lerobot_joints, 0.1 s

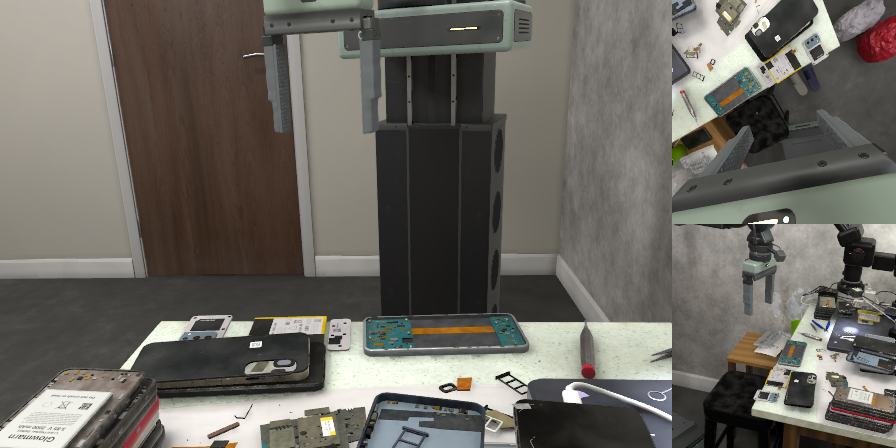R joints -9 124 0 -90 6, 686 99 224, 0 0 -100, 5 -100 0, 97. Torso joints 784. Camera 1273 392 303, -86 -42 -29, -42 91 -5
{"j1.pos": -8.9, "j2.pos": 124.5, "j3.pos": 0.0, "j4.pos": -90.1, "j5.pos": 6.1, "grip.pos": 88, "t1.pos": 784.1}

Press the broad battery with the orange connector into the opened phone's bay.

{"j1.pos": -7.9, "j2.pos": 162.0, "j3.pos": 0.0, "j4.pos": -90.1, "j5.pos": -1.9, "grip.pos": 88, "t1.pos": 784.1}
